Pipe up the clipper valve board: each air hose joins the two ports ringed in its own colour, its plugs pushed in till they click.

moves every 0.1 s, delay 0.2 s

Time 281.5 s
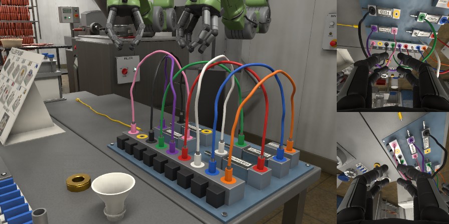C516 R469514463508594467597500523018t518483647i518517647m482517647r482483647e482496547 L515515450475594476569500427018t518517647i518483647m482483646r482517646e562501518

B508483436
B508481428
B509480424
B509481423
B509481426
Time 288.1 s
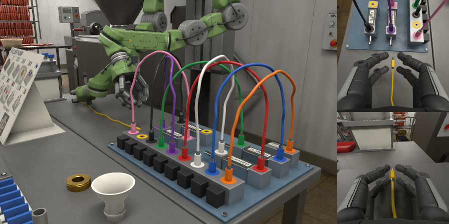C516 R396584586444534576581500559008t518488647i518512647m482514647r482488647e464521594 L475565489538582457425500434018t518517647i518483647m482483646r482517646e525509540

Rt500505500i500495500m500493499r500505500
Rt500501500i500499499m500497499r500502499
Rt500511495i500483492m500481491r500518491
Rt500525484i500464475m500461474r500538474
Rt500537471i500452455m500448453r500551453
Rt500538467i500451449m500446447r500553447
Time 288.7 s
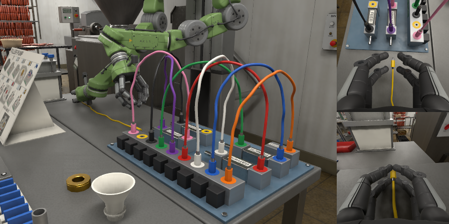C516 R396584586444534576581500559000t518494646i518506646m482511647r482491647e464521594 L475565489538582457425500434018t518517647i518483647m482483646r482517646e525509540

Rt500538468i500451450
Rt500537469
R500497501497500498500 L500501501499500499500
R500494501493500495500 L500503501
R499490502487500491500 L500506501498500499500
R499487503482500487500 L500508501497500498500
R499484503479500485500 L501510502497500498500
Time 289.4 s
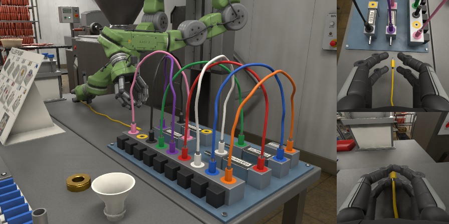C516 R396583586446542573581500559000t518496645i518505645m482510647r482491646e466519599 L475566489539581456425501434018t518517647i518483647m482483646r482517646e524510540

R498484503479500485500 L500511502497500498500
R498485502481500487500 L499511502495500496500
R498488502484500489500 L499512502492499493500
R499493501490500492500 L498515503488499490500
R500497501495500496500 L497517504484500486500
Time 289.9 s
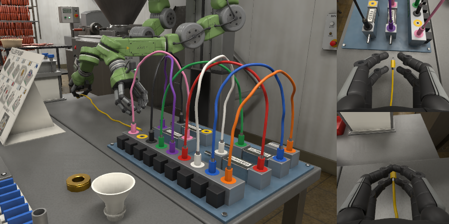C516 R395577587461576552580501559000t518496645i518505645m482510647r482491646e470514611 L475571489544575451425500434018t518517647i518483647m482483646r482517646e520512540

L497517505481501484500
L497517505481501484500
L498515504484500487500
L498513503489500491500
L500511502494500495500
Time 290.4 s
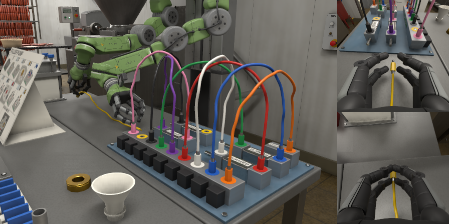C516 R395576587465582546580500560000t518496645i518505645m482510647r482491646e471514611 L473580491561540432426500433018t518517647i518483647m482483646r482517646e501515541

L501509501
L502506500
L502504500
L501502500
R501499500
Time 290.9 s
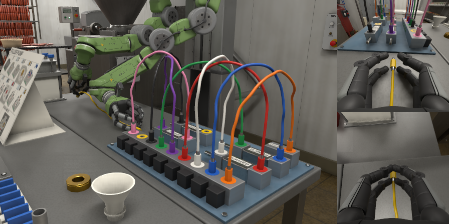C516 R395576587465582546580500560000t518496645i518505645m482510647r482491646e471514612 L473584491563534430426500433018t518517647i518483647m482483646r482517646e496517541

hold
Lm500501500
Lt500497500i500503500m500503500r500498500
Lt500495500i500505500m500505500r500496500
hold
Lt500495500i500505500m500506499r500496500
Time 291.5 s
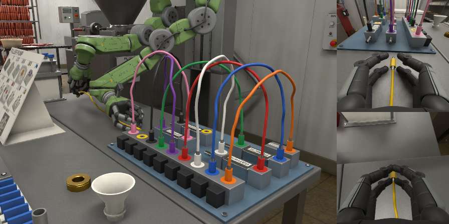C516 R395576587465582546580500559000t518496645i518505645m482510647r482491646e471514611 L473584491563534430426500433012t518513647i518486647m482484647r482515646e495517541

Lt500495500i500505500m500506499r500496500
Lt500495500i500505500m500506499r500496500
Lt500495500i500505500m500505500r500495500
Lt500496500i500505500m500505500r500495500
Lt500497498i500506497m500506497r500494497
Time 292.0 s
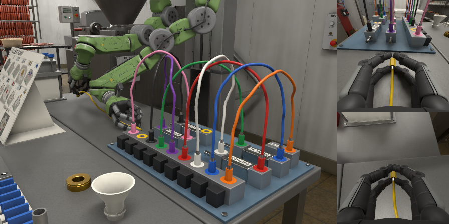C516 R395576587465582546580500559000t518496645i518505645m482510647r482491646e471514611 L473584491563534430426500433000t518507647i518492647m482489647r482511647e495517541

Lt500482490i500526485m500527485r500473485
Lt500468478i500543466m500545466r500455466
Lt500460468i500551449m500553449r500447449
Lt500462468
Lm500553449
R502498500499500499500 L501498501502500502500
R502496499 L501494501506501505500
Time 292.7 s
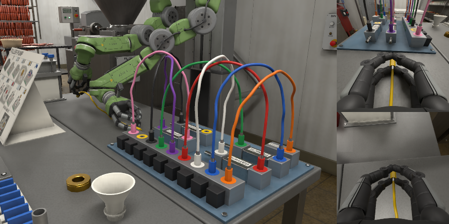C516 R395576587465582546580500559000t518496645i518505645m482510647r482491646e471514611 L473584491563534430426500433000t518503645i518494645m482490646r482509646e495517541

R503494497498499498500e499500499 L500488502510501509500e530500500
R505492496496499498500 L500482502514501512500
R506490495495499497500 L499479503518501515500
R506489495495499496500 L499478503521501517500
R505488495495498496500 L498477504521501518500
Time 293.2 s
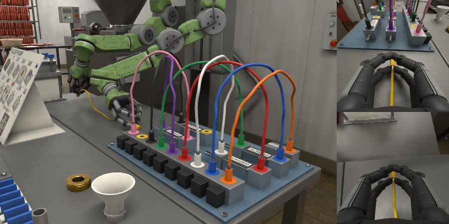C516 R396573585468585542580500560000t518496645i518505645m482510647r482491646e471513612 L472578492554558439424500434000t518503645i518494645m482490646r482509646e511516541

R505489494495497496500e501500502 L498477503521501518500
R505485490495496496500e501502501 L497475503519502517500
R505481485494494496500e499501499 L497473503517502517500
R504473476492490495500e497498497 L497468504514502517500
R504468470490486494500e495497495 L497465504512502517500
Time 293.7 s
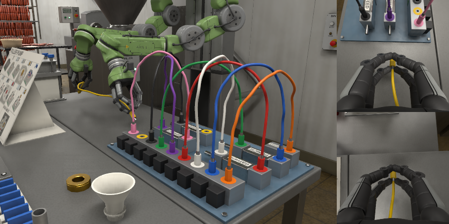C516 R399566580472591531576500566000t518496645i518505645m482510647r482491646e472512613 L470567495527589464422498437000t518503645i518494645m482490646r482509646e526512540

R504462465489483494500e492496491 L497462503510502517500e515500501
R504460462489482494500 L497462503508501517500e513503501
R504459461489481494500 L497461503508501517500e510502501
R503459460489481494500 L496461503508502517500
R504461461489482494500 L496462503508502517500
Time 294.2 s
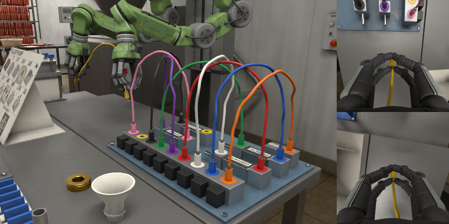C516 R400549563476597509556506582000t518496645i518505645m482510647r482491646e468508609 L467550497499598479423486438000t518503645i518494645m482490646r482509646e535512541

R504460461489482494500 L496462504508502517500
R504459460488481494500 L496462504508502517500
R503459460488481494500 L496462504508502517500
R503460460489482494500 L495462504508502517500
R504461461489482494500 L495463504508502517500
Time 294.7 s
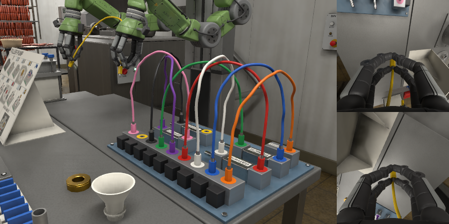C516 R403526539490598481524521595000t518496645i518505645m482510647r482491646e459497600 L463527499465594494428469438000t518503645i518494646m482490646r482509646e537511541

R504464463489483494500 L495466503508502516500
R503468468490485495500 L496471503507502514500
R503476477493490496500 L498478503505501510500
R502485486495494498500 L499486503503501506500
R502493495497497499500 L500492502
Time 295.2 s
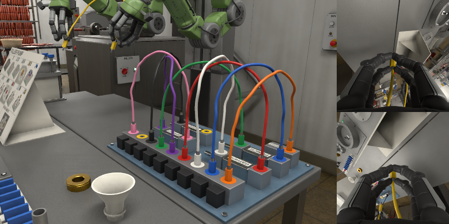C516 R405510521506594466501534594000t518496645i518505645m482510647r482491646e449487590 L460512500443582506435459436000t518503645i518494646m482490646r482509646e536512538

R501497500
hold
hold
hold
hold
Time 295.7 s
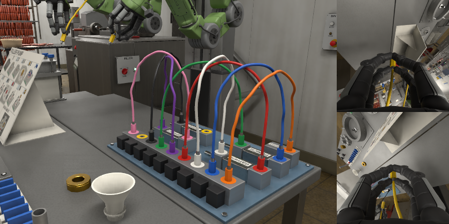C516 R405507518509593463498537593000t518496645i518505645m482510647r482491646e448486589 L460509501440580508436458436000t518503645i518494646m482490646r482509646e536512537

hold
R501500501
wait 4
Lt500494495i500523485
Lt500517502i500486501
hold
hold
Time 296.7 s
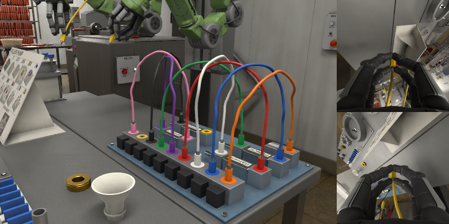C516 R405508518509593463498537593000t518496645i518505645m482510647r482491646e448486589 L460509501440580508436458436002t518511645i518493644m482490646r482509646e536512537

hold
hold
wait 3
Rt500505496i500479487
Rt500484502i500514502
hold
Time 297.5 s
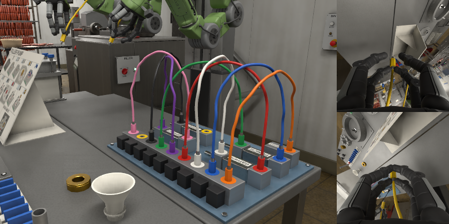C516 R405508518509593463498537593000t518496645i518505645m482510647r482491646e448486589 L460509501440580508436458436023t518519647i518480646m482490646r482509646e536512537

Ri500516502
Ri500509501
hold
hold
hold
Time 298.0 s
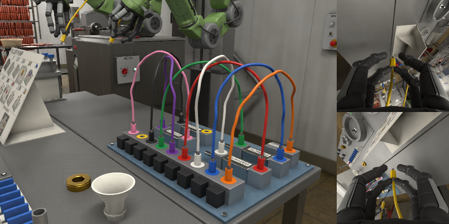C516 R405508518509593463498537593023t518480647i518519646m482510647r482491646e448486589 L460509501440580508436458436023t518519647i518480646m482490646r482509646e536512537

hold
B500501503
B501505513
B503511528
L502500499 B505517543
L503501496501500501500 B506521555
L504501496 B506525565
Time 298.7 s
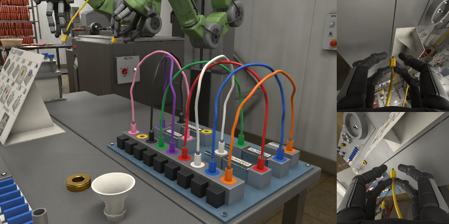C516 R412508508512592463492538592023t518480647i518519646m482510647r482491646e450486580 L467509494440580503440458432023t518519647i518480646m482490646r482509646e542512534

B506528572
B507529576
B507529576
B506528574
B506526569
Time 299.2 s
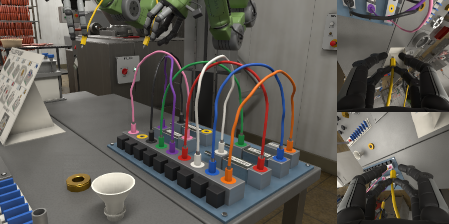C516 R447508467520593468468537587023t518480647i518519646m482510647r482491646e464486548 L504509468441580488460458418023t518519647i518480646m482490646r482509646e565512527

B506523560
B505519549
B503514536
B502508521
hold
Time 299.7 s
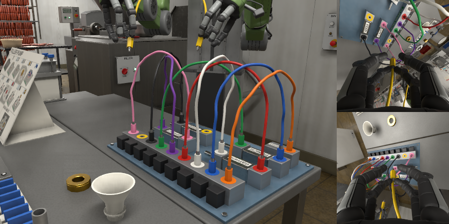C516 R479508444526593473452537580023t518480647i518519646m482510647r482491646e481486526 L535510456444580477477458412023t518519647i518480646m482490646r482509646e583512526

hold
hold
hold
hold
hold
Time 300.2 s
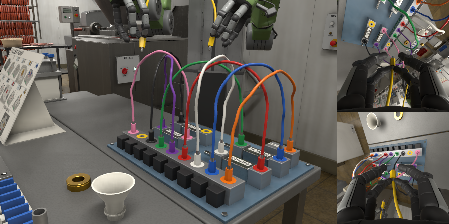C516 R481508443527593473450537579023t518480647i518519646m482510647r482491646e482486525 L537509456445580476478458412023t518519647i518480646m482490646r482509646e584512526

hold
hold
hold
hold
hold
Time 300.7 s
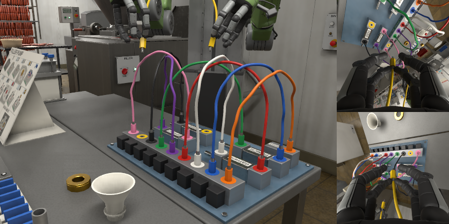C516 R482508442526593473450537579023t518480647i518519646m482510647r482491646e482486525 L538509455445580476479458412023t518519647i518480646m482490646r482509646e585512526

hold
hold
R500506501502500500500 L501506501501500499500e500497504
R500514502504500500500e500498498 L500514502503500498500e500499503
R499528502508500499500e499502496 L498527503506500496500
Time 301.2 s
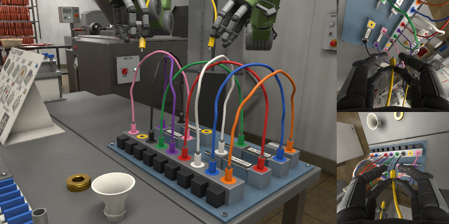C516 R482509442527593475450536579023t518480647i518519646m482510647r482491646e482486525 L538511455445581477478460411023t518519647i518480646m482490646r482509646e585511526

R498541502511500499500e498507491 L497539503509500494500
R497550501514501499500 L497548502512501492500
R497556501516501499500 L497553502513501491500
R497558502516501498500 L498556503513500490500
R497557503515500498500 L498555503512500491500
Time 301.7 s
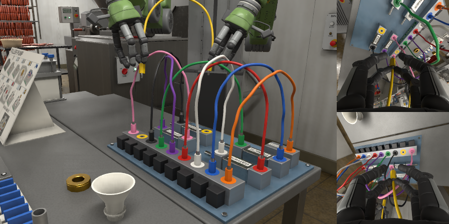C516 R481534443528596497451517586023t518480647i518519646m482510647r482491646e481489519 L537534457456590494473480406023t518519647i518480646m482490646r482509646e584514526

R497554503513500499500 L498552503511500492500
R498549503511500500500 L498548503509500494500
R499541502507501500500 L499540503506500496500
R500532502503501500500 L500532502
R500521502 L500521502500500499500
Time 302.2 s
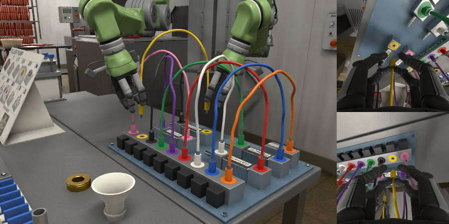C516 R480558444530594516452500588023t518480647i518519646m482510647r482491646e479494509 L536558458466594509472499404023t518519647i518480646m482490646r482509646e582519523

R500512502 L500512502
R500505501 L501504502500500500500
L501501501
hold
hold
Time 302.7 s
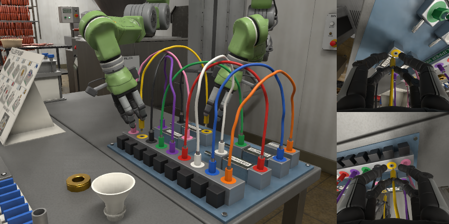C516 R480564444530594516452500588023t518480647i518519646m482510647r482491646e479497509 L536565458467594510472500404023t518519647i518480646m482490646r482509646e582521524

hold
hold
hold
hold
R500498502
hold
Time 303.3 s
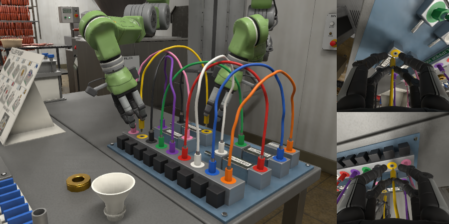C516 R480564444530594516452500588023t518480647i518519646m482510647r482491646e479497509 L536565458467594510472500404023t518519647i518480646m482490646r482509646e582521524

hold
R501499502
hold
L500500501
R500500500 L500501500
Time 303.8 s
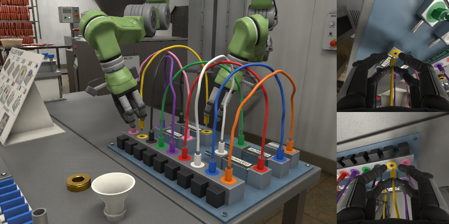C516 R480564444530594516452500588023t518480647i518519646m482510647r482491646e479497509 L536565458467594510472500404023t518519647i518480646m482490646r482509646e582521524

R500502500 L500502498
R501504500 L501502496
R501506500 L501503495
R501506500 L501504497
R501505500 L500505499
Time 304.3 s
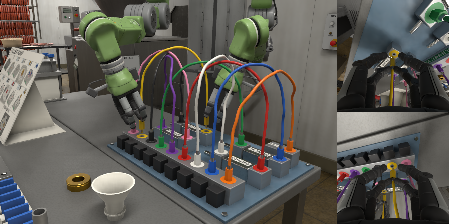C516 R480566444530594517452500588023t518480647i518519646m482510647r482491646e479498508 L536566456467594510472500404023t518519647i518480646m482490646r482509646e582521522

R501505501 L500505500
R500504501 L500505501
R500504501 L500504501
R500504502
L501503501
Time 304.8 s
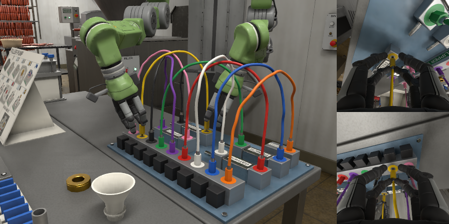C516 R480568443530594516452500588023t518480647i518519646m482510647r482491646e479498508 L536568456467594509472500404023t518519647i518480646m482490646r482509646e582522522

hold
L500503501
hold
hold
hold
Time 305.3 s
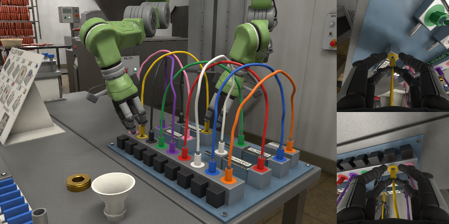C516 R480568443530594516452500588023t518480647i518519646m482510647r482491646e479498508 L536568456466594510472500404023t518519647i518480646m482490646r482509646e582522522

L500503502
R500503502 L500504502
R500504502 L500507502
L500510502
L500513503
L501516503
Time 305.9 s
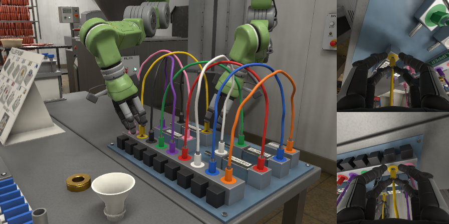C516 R480569443531594516452500588023t518480647i518519646m482510647r482491646e479498507 L536569456466594509472499404023t518519647i518480646m482490646r482509646e582523522

L502518503
L501516503
hold
R500505501 L501515503
R500508502 L501512503
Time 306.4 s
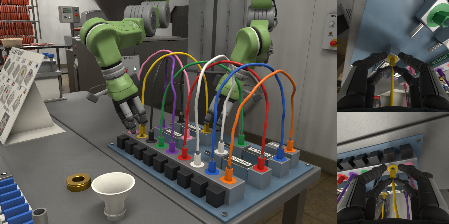C516 R480569444530594516452501588023t518480647i518519646m482510647r482491646e479498507 L536571456464593509472499404023t518519647i518480646m482490646r482509646e582523522

R500511502 L500509502
R500513502 L500505502
R500517503 L500501502
R501518504 L499499501
R501515505 L499498501
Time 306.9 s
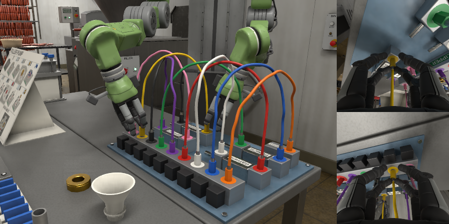C516 R480571443531594516453501588023t518480647i518519646m482511646r482491646e478499507 L536571456466594509472499404023t518519647i518480646m482490646r482509646e582523522

R501515505
R501514505
R501509504
R501504503
R501501503
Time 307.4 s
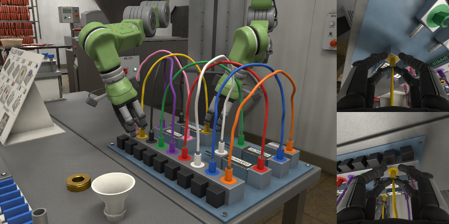C516 R480571443531594517452500588023t518480647i518519646m482510646r482491646e478499507 L536571456467594509472500404023t518519647i518480646m482490646r482509646e582523522

R501498502 L500498501
R501497502
hold
hold
Rt500503500i500498500m500475485r500524485 Lt500498500i500503500m500523486r500477486
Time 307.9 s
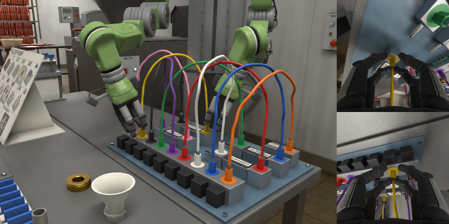C516 R480571443530594517452500588023t518480647i518519646m482510647r482491646e479499508 L536571456467594510472500404023t518519647i518480646m482490646r482509646e582523522

Rm500509500r500488500 Lm500490500r500511500
R500498502t500502500m500511500r500487500 L500499501t500498500m500489500r500512500
R500499502m500512500r500486500 Li500501500m500488500r500514500
R499499502m500509500r500494501 L501499502m500494501r500506501
R499495501m500506500r500501500 L502496501m500501501r500499501
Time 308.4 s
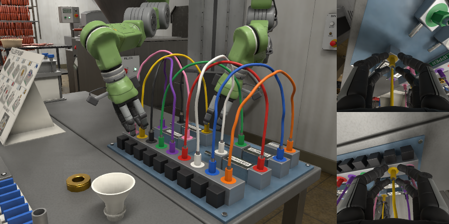C516 R480570443530594516452500588019t518483647i518517646m482517646r482481646e479499508 L536570456467594510472500404018t518517647i518483646m482481646r482519646e582523522

R497486500r500504500 L503488500r500496501
R496476500499500500500m500503501 L505477500499500501500m500503500
R496465501496500500500m500501501 L505466501497500502500r500498500
R496456502493500501500m500499501e500496505 L504457502494500503500e503486504
R497448503490499501500m500497500 L503451503492500505500m500501500
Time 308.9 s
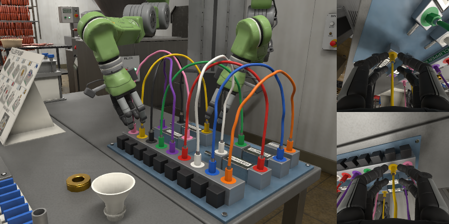C516 R479561443530594514452502588019t518483647i518517646m482522646r482482646e478496509 L538561455465593508472498404018t518517647i518483646m482482647r482518647e582521522

R499444504487499501500m500496500 L502447504489500507500
R500443505486500501500m500496500 L501445504488500509500
R500441505485500501500 L500443504488500509500
R500444504486500501500 L500446503488500509500
R500449504487500501500 L499451503489501508500
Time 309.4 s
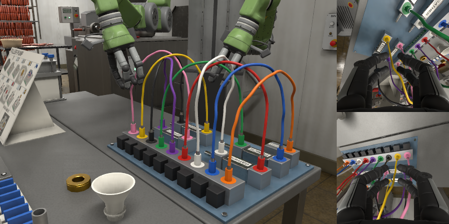C516 R478529444528595489452524584019t518483647i518517646m482518647r482483646e480494520 L538531456453587488474473407018t518517647i518483646m482483647r482517647e584515528

R500459503490499501500 L500461503491501506500
R500472502493499501500 L500474502494500504500
R500484502496500500500 L500485501497500503500
Re500487505
hold
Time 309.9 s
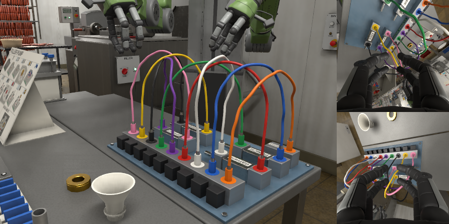C516 R477513444526593475451535580019t518483647i518517646m482517647r482483646e480491525 L538515457445581478477460411018t518517647i518483646m482483647r482517647e585514529

R500500501
hold
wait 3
Re501492503 Le499506494
hold
L500499501e499505495
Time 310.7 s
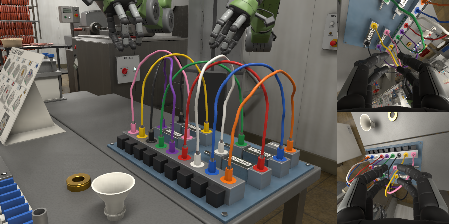C516 R477514444527593475451535580019t518483647i518517646m482517647r482483646e480489526 L538516457445581478477460411018t518517647i518483646m482483647r482517647e585515528

Le499502498
hold
hold
hold
B499500500
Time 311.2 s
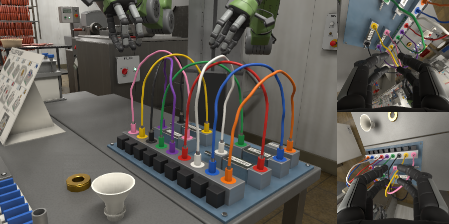C516 R477514444527593475451535580019t518483647i518517646m482517647r482483646e481488526 L538515457445581478477460411018t518517647i518483646m482483647r482517647e585516527

B494504500
B485509500
B473516500
B463522500
B454528500
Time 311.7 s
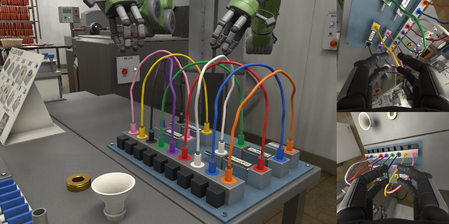C516 R483515449527593476452535580019t518483647i518517646m482517647r482483646e486488531 L543516461446581478476461411018t518517647i518483646m482483647r482517647e590516532

B448532500
B444534500
B443534500
B445533500
B449531500
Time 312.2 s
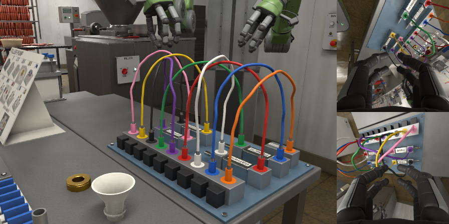C516 R510513471526593475451535580019t518483647i518517646m482517647r482483646e510488551 L570515484445581478477460411018t518517647i518483646m482483647r482517647e614516551

B455527500
B463522500
B473516500
B484510500
hold
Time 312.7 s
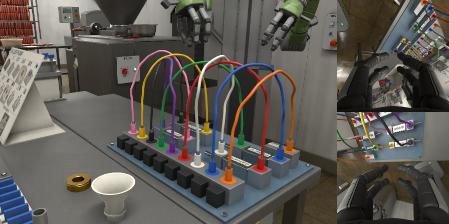C516 R528513486526593475451535580019t518483647i518517646m482517647r482483646e529488567 L588515499445580478477460411018t518517647i518483646m482483647r482517647e633516567

hold
hold
hold
hold
hold
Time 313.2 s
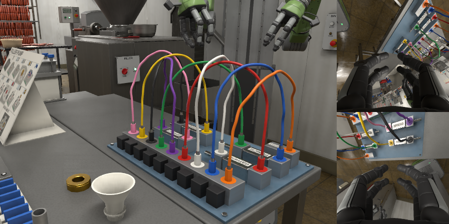C516 R526514485527593476451535580019t518483647i518517646m482517647r482483646e531488568 L587516497445581478477460411018t518517647i518483646m482483647r482517647e635516568

hold
hold
hold
hold
Rt500498500i500502500m500502500r500498500 Lt500501500i500498500m500498500r500501500
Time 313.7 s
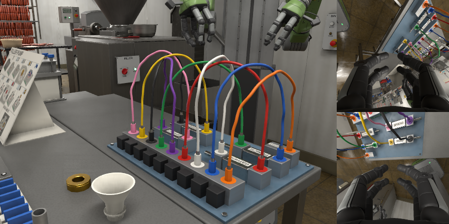C516 R528514486527593475451535580019t518483647i518517646m482517647r482483646e531488568 L588515498445581478477460411018t518517647i518483646m482483647r482517647e635516569

Rt500492500i500507500m500507500r500493500 Lt500507500i500493500m500493500r500507500
Rt500487500i500513500m500513500r500487500 Lt500512500i500487500m500487500r500512500
Rt500487500i500514500m500514500r500486500 Lt500514500i500486500m500486500r500514500
Rt500491500
hold
